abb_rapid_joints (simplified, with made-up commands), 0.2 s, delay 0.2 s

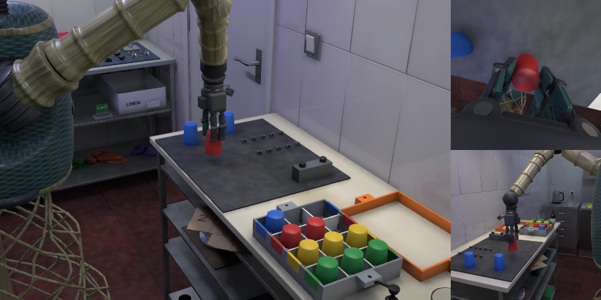R joints 125 9 44 111 -61 -47 63, 633 62 116, 0 0 -100, 21 -98 0, 45. Torso joints 689. Base. Camera 227 -1512 841, 25 87 -44, 96 -27 1
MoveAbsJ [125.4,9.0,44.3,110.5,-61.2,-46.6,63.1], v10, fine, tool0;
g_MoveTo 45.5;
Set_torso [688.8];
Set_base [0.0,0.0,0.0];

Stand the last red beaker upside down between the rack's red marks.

MoveAbsJ [127.2,18.0,42.6,110.7,-61.1,-50.8,55.0], v300, fine, tool0;
g_MoveTo 43.0;
Set_base [0.2,0.0,0.0];
